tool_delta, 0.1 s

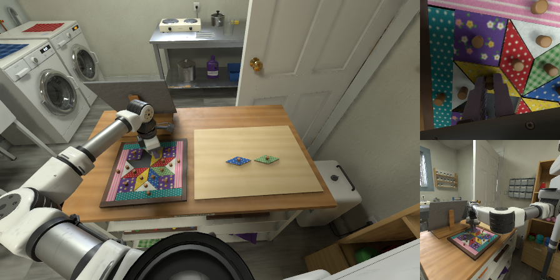R -227 580 452, 0 100 -1, 45 -1 -89, 11. Base. Camera 1433, 0 74 68, 100 0 0

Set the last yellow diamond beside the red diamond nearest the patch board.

R500499503500500500489
